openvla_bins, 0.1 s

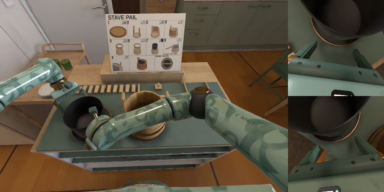R -176 166 517, -32 32 89, 68 -57 45, 110. L -334 54 608, 32 80 52, -68 57 -46, 110. Base. Camera 565, 0 -62 -78

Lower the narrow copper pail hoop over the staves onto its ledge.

126 130 133 128 128 128 255 130 132 131 128 129 127 255 128 128 128
